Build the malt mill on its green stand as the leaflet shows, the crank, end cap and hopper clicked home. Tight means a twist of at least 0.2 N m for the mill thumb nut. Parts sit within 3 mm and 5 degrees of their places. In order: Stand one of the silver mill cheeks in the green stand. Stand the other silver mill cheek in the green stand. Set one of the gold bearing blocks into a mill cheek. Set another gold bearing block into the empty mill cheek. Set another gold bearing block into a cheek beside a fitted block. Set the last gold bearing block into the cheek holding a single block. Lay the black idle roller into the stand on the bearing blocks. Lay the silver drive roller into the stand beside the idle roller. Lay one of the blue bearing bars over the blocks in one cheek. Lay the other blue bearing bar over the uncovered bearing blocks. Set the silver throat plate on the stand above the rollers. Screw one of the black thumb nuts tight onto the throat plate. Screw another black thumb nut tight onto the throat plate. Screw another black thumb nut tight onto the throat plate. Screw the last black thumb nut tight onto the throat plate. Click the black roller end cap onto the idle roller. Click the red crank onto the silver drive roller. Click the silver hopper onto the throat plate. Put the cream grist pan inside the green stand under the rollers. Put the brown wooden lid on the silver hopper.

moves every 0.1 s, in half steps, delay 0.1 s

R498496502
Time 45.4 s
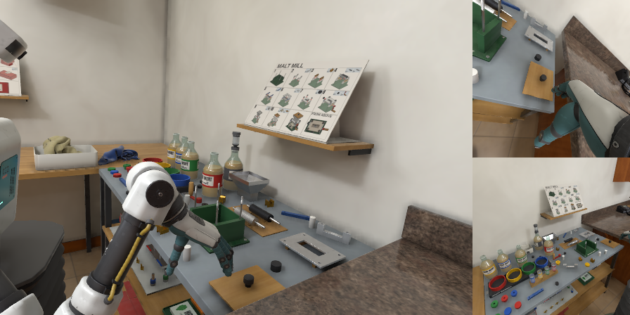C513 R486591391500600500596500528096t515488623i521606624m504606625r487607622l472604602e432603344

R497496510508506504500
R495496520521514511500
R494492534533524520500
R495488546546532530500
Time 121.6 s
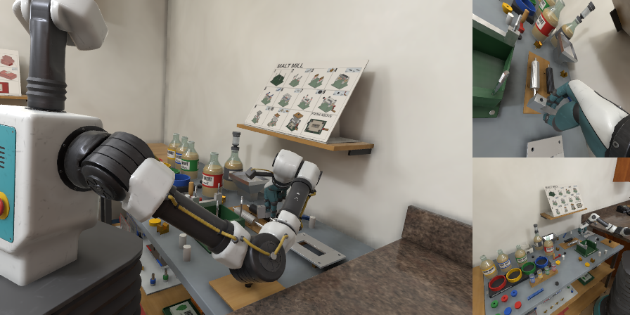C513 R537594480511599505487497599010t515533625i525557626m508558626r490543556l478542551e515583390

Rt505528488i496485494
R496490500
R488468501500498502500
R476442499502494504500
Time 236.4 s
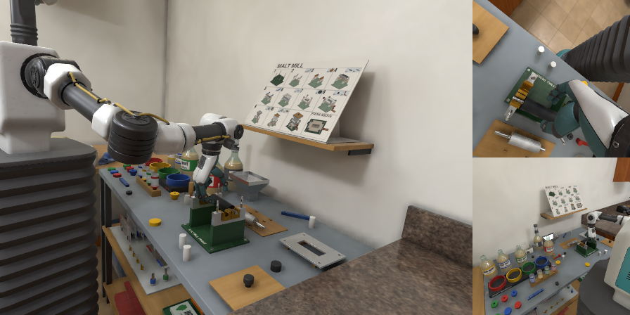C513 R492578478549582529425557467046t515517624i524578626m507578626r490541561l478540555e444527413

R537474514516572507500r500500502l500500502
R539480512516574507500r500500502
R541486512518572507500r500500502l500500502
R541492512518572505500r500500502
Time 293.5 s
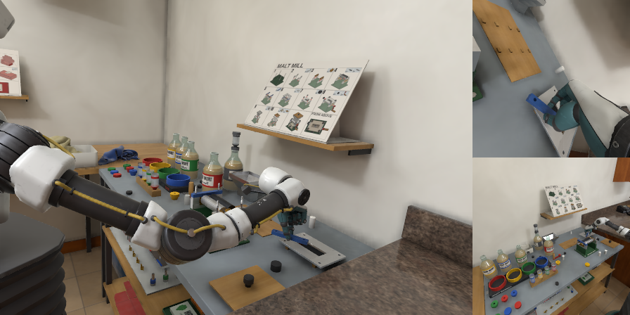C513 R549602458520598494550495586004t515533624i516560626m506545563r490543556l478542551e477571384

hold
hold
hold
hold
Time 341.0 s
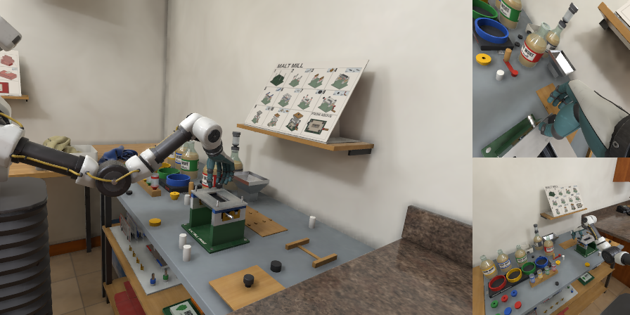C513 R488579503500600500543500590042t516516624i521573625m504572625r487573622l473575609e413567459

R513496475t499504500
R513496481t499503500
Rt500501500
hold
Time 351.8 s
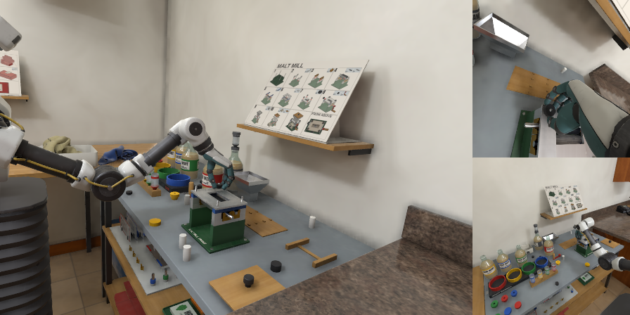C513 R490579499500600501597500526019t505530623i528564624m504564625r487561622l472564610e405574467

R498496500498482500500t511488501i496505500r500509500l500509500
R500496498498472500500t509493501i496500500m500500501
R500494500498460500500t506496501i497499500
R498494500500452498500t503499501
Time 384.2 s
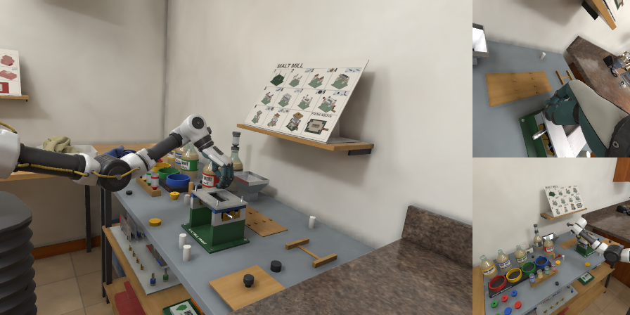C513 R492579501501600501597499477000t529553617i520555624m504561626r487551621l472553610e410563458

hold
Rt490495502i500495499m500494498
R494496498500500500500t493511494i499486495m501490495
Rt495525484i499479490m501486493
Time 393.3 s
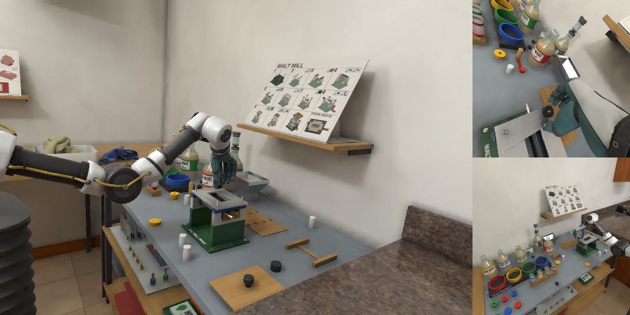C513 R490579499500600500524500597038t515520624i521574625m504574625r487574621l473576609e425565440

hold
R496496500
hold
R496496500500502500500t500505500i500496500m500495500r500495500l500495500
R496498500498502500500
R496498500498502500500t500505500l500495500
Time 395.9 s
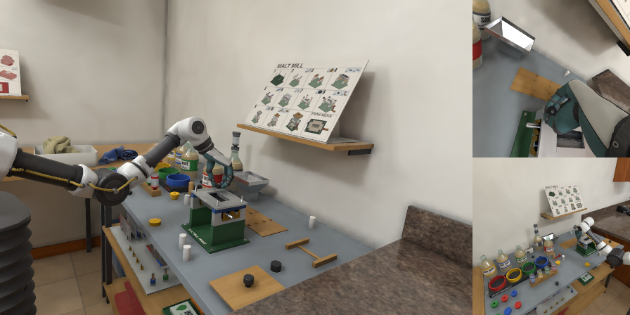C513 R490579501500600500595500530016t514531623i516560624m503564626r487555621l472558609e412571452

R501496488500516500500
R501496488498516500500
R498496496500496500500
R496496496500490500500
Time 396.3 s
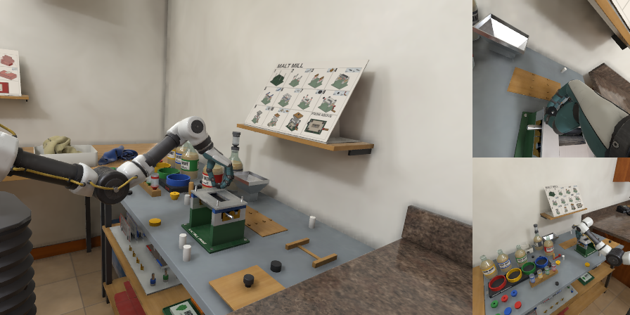C513 R490579501500600500598500522016t513531623i517560624m504564626r487555621l472558609e411571453

hold
hold
hold
R496496500500500500500
hold
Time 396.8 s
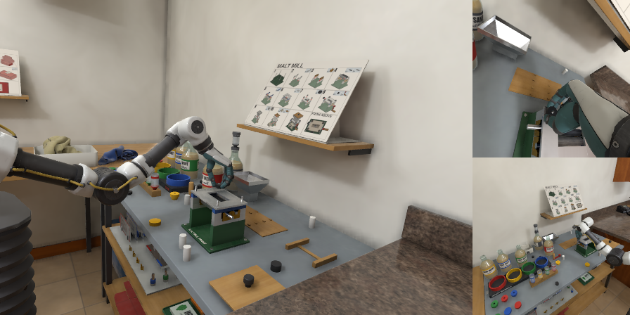C513 R490579501500600501596500527016t513531623i517560624m504564626r487555621l472558609e411571452

hold
Rm501481491
R496496500500500500500
hold
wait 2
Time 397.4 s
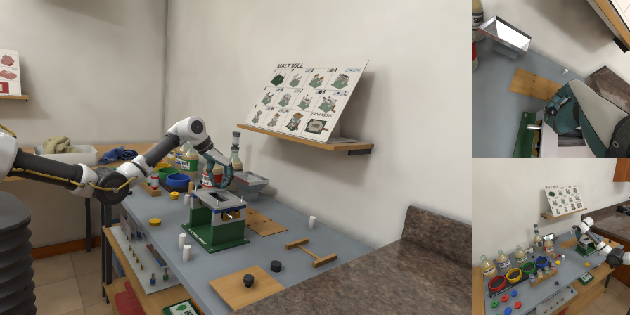C513 R490579501500600501596499527016t513531623i517560624m504564626r487555621l472558609e411571452

Rt506529488i503485494m500486494
Rt502509498i501496499m500496499
R496494500t501500500i499500500m500499500
R498484500t500501500m501499500
R498474498t500501500
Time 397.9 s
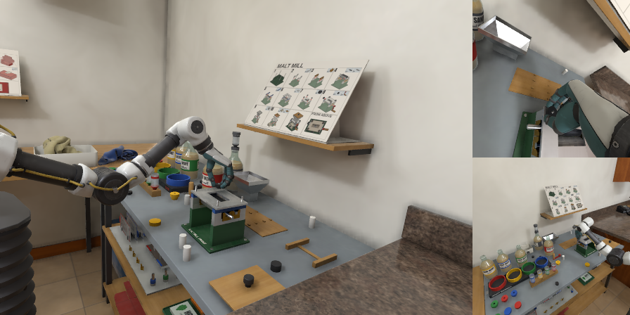C513 R490579501500600501596499527019t513529624i518561625m503565627r487555621l472558609e411571452

R498466496500502500500t502504500i503500500m501496498r500502500l500501500
R496466496t503511498i504497499m500495498
R496480498t503516495i503494498m500494497r500506500l500506500
Rt503517494i501492497m500495498
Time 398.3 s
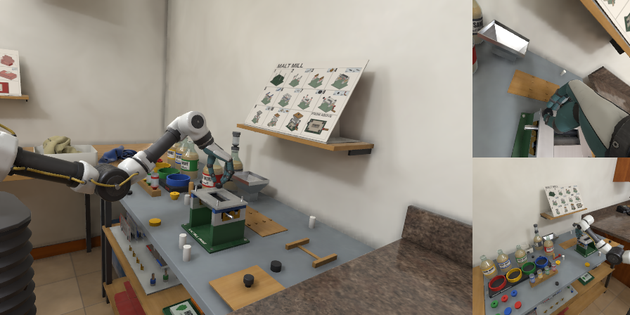C513 R490574500500600501597500526010t515536623i520559624m504561625r487557621l472559609e412568453

Rt500494502i500504501m500501500r500504500
Ri500506502
Rt499487504i500507502m500505502r500503500l500502500
R496496498500494500500t499483502i500513501m500513501r500511500l500511500
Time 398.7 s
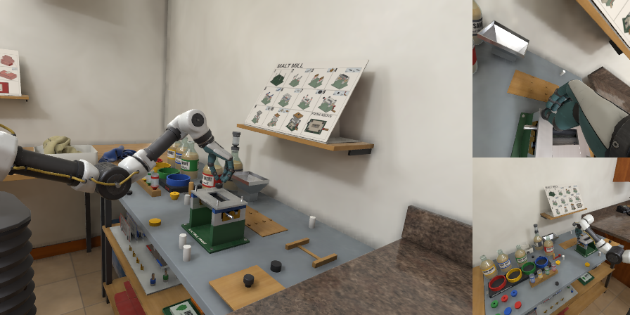C513 R490574501500600501597500526008t516537623i521560624m504560624r487561621l472564609e412568453

R496496498500486500500r500511500l500511500
R498496498500482500500t500490500i500509500r500509500l500509500
R498496498500480498500
R498496498500480498500
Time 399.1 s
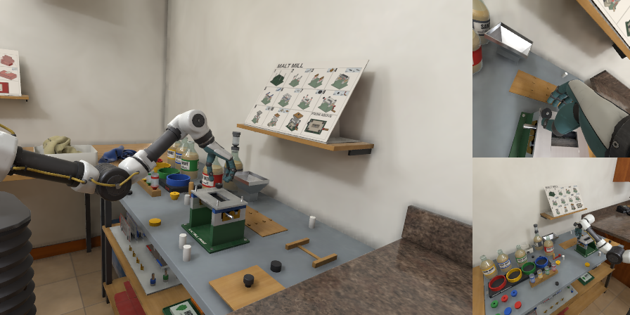C513 R490574500500600501594500535037t515521625i521573625m504573625r487573621l472575609e413568452

R496496498500478500500
R496496498500478500500
R496496498500480500500
R498496498500480500500
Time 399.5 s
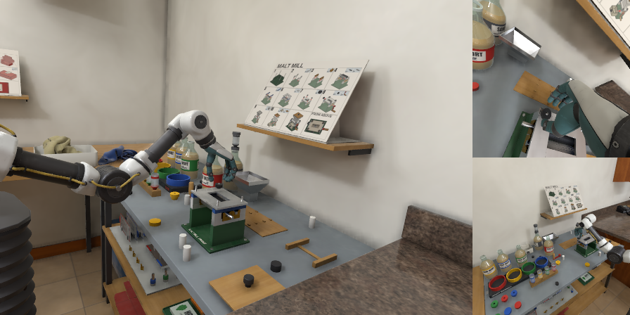C513 R490573500500600501588500548038t515521624i521573625m504573625r487574621l472575609e415569450

R498496498500480500500
R498496498500478500500
R496496498500480500500
R496496498500480500500
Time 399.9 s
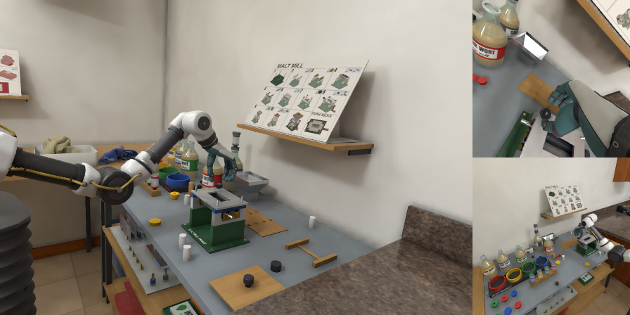C513 R490574500500600500581500559038t515521624i521573625m504573625r487574621l472575609e416569448

R496496498500480500500
R498496500500478500500
R498496500500478500500
R498496498500480500500
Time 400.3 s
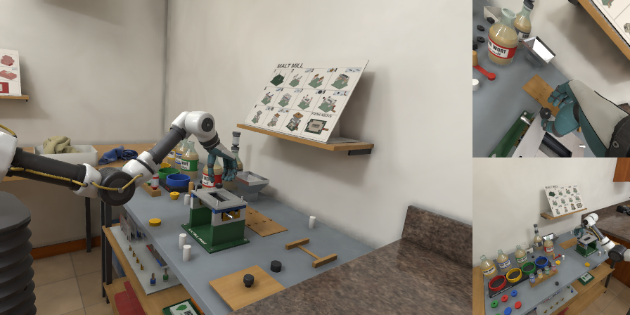C513 R490574500500600500572500569038t515521624i521573625m504573625r487574621l472575609e418569446

R496496498500480500500
R496494498500480500500
R496496498500478498500
R498496498500480498500
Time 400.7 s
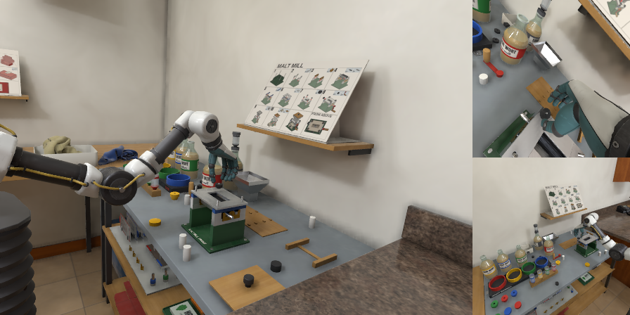C513 R490574500500600500560500580038t515521624i521573625m504573625r487574621l472575609e420567444

R498496498500480500500
R498494498500480500500
R496496498502478500500
R496496498502478500500
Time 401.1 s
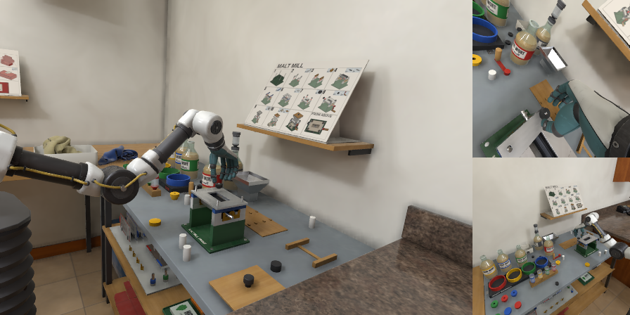C513 R490573499500600500550500587038t515521624i521573625m504573625r487574621l472575609e422566443

R496496498500480500500
R496496498500480500500
R498496498500480500500
R498496498500480500500
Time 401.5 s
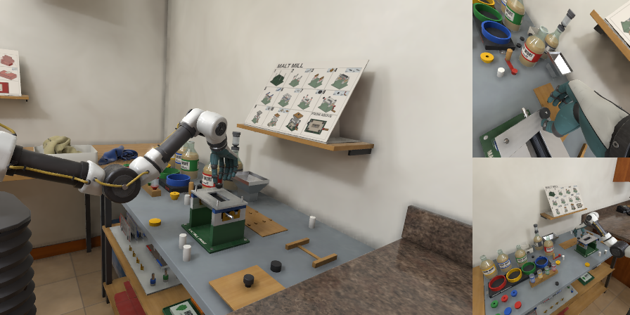C513 R490574499500600500537500593038t515521624i521573625m504573625r487574621l472575609e424564442

R498496498500480500500
R496496498500484500500
hold
R496496500
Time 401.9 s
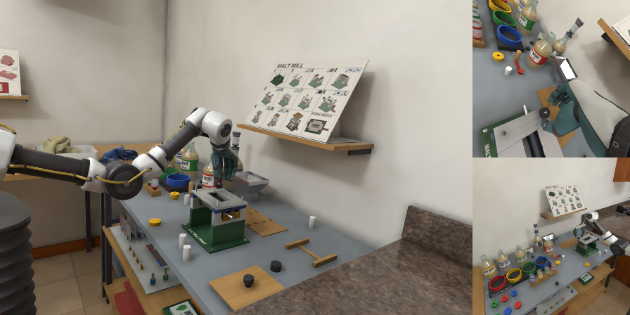C513 R490574499500600500524500597038t515521624i521573625m504573625r487574621l472575609e425562441

hold
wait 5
R496508500
R496518498
R496526498
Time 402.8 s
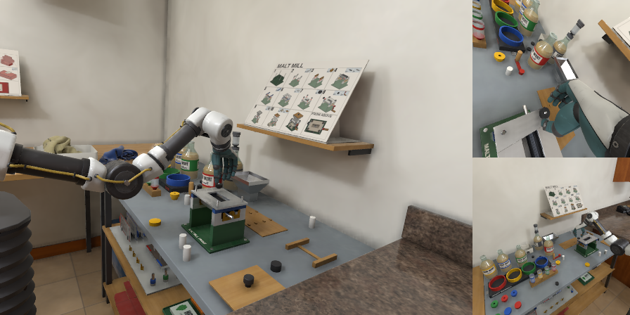C513 R490574499500600500523500597038t515521624i521573625m504573625r487574621l472575609e425562441

R498522498
hold
R498502500
hold
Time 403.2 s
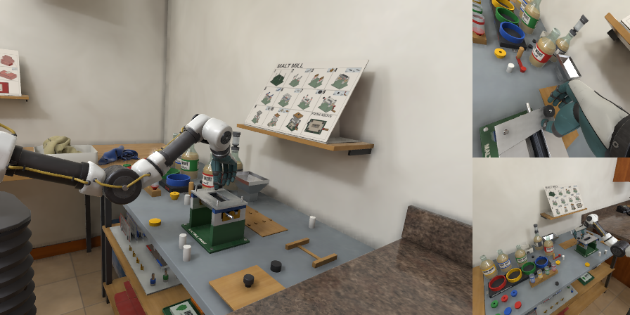C513 R490579499500600500523500597038t515521624i521573625m504573625r487574621l472575609e425565440

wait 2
R496496498500502500500t500506500i500495500m500495500r500495500l500495500
R496496498500504500500
R496496498500504500500i500495500m500495500l501495500
R496496500500506500500t500504500i500495500m500495500r500495500l501495500
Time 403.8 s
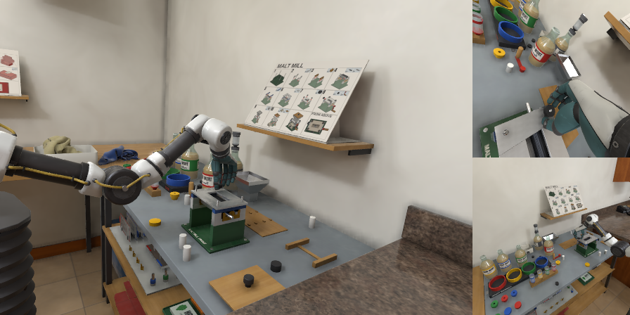C513 R490579499500600500525500597028t515526624i521569625m504568625r487569621l472571609e425565440

R496496500500516500500t500504500i500495500m500495500l500495500
R496496500500526500500i500495500m500495500r500495500l500495500
R496496500500534500500t500499500i500495500m500495500r500495500l500495500
R498496500500540500500t500501500i500499500m500499500r500494500l500495500
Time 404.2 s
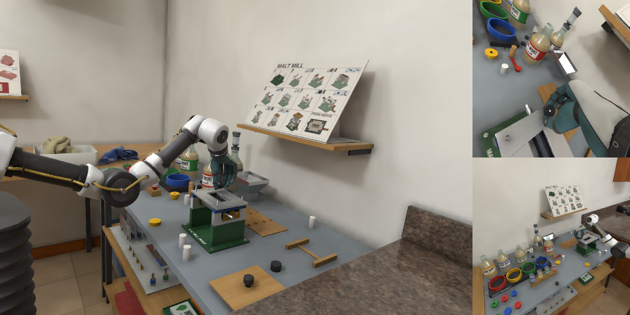C513 R490579499500600500537500593022t515528625i521564626m504564626r487564621l472565609e423567440

R498498500500542498500t502518495i500492497m500496498
R498498498500542498500t504533487i499484494m500491496
R498496498500540500500t506542479i499479491m501487494
R500496498498540500500
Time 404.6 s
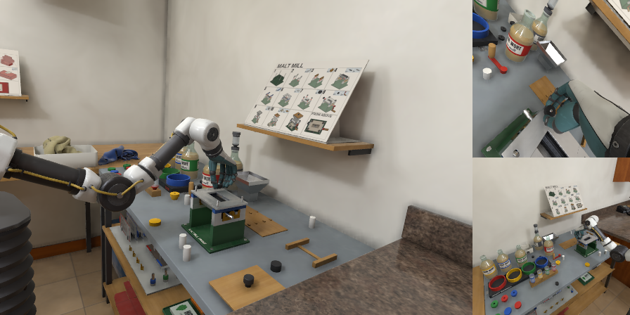C513 R490579499500600500561500579017t513531624i521562625m504564626r487559621l472561609e420571442

R500496500498542500500t508540480i498478491m501485494r500498500l500498500
R500496500498542498500m500484493
R502496498500542498500t511539480
R504496496500540500500
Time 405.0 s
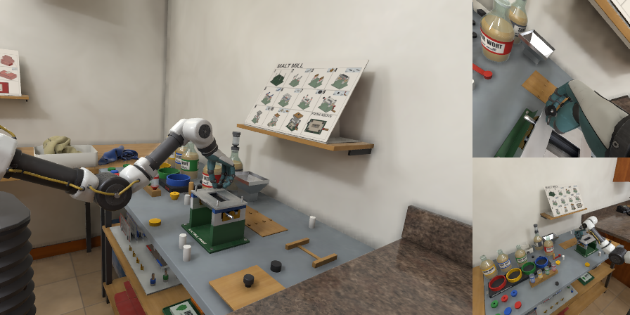C513 R489579500500600500582500557016t507532623i521560624m503565626r487557621l472559609e415573447

R504494494500532500500t516540480
R498496498500500500500t518540480i499481492m501483493
Rt520540479i499482492
hold
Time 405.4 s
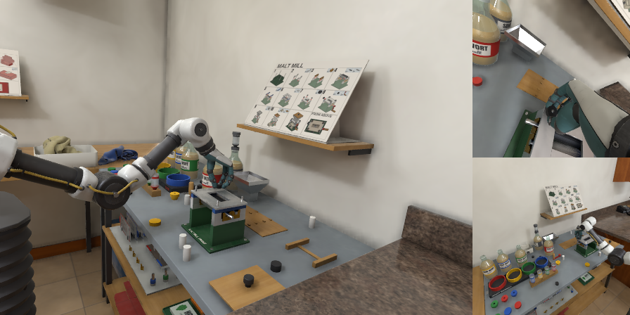C513 R490579500500600501585499552015t506532623i522559624m503565626r487557621l472559609e414573447

Rt520540479
hold
Rt519539480m502484493
R500496498500500500500t510520494i498491497m501492497
R500496500500498500500t499500500i500501500m499500500
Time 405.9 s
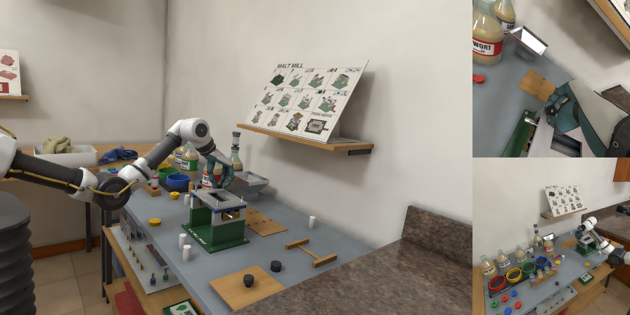C513 R490579500500600501585499552016t507532623i523560625m503565626r487557621l472559609e414573447

R498496500500496500500t500498500i500502500m499502500r500503500l500503500
Rt500496500i500504500m500505500r500505500l500505500
R498496498500496500500t504489500i500512500m501511499r500510500l500511500
R498496498500494500500t507489500i500514500m501508499r500510500l500510500
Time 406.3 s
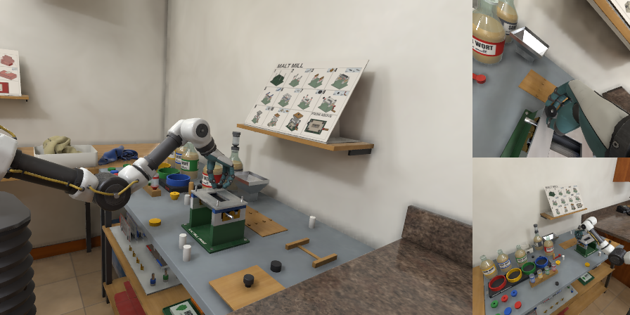C513 R490579500500600501584500554026t507526623i523565625m503570626r487562621l472565609e415573447

R500496498498488500500t507493501i498510501m501503500r500510500l500510500
R502496496498480500500t505499501i498502500m501498500
R504494496498468498500r500504500
R500496496500460498500t501502500i500498500
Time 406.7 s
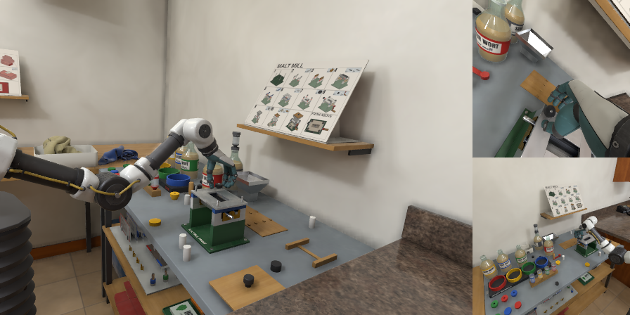C513 R491579499500600500576500565038t514520624i521573625m504573625r487572621l472574609e417572445

R498496498500456500500
R496496498500454500500t501501500
R496496500500454500500
R496496500500454500500
